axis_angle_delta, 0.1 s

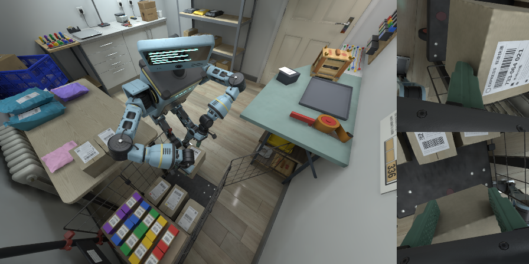R 470 -303 660, -26 -12 -96, -94 -19 27, 65. L 421 -113 667, 3 -43 -90, 12 -89 44, 0. Base. Camera 818 -483 1490, -46 44 -77, 71 71 -2

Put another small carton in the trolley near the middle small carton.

right position: -0.2 0.9 -5.0; rotation: 0.80 -0.24 -0.56 0.4; gripper: 6.5
left position: 0.0 -0.9 -4.6; rotation: -0.88 -0.29 -0.37 2.7; gripper: 0.0
